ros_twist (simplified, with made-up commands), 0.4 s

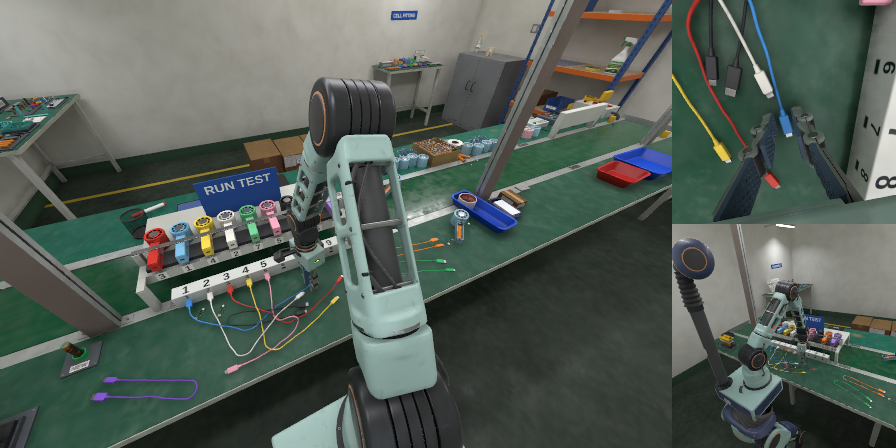R 468 -30 23, 0 0 -100, 97 25 0, 22. Base. Camera -4 99 717, 67 -32 -67, -43 -90 0

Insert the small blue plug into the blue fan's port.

twist: {linear: {x: 0.000, y: 0.000, z: 0.000}, angular: {x: 0.00, y: 0.00, z: 0.00}}
gripper: {position: 0.000}
cmd_vel: {linear: {x: 0.000, y: 0.000}, angular: {z: 0.000}}
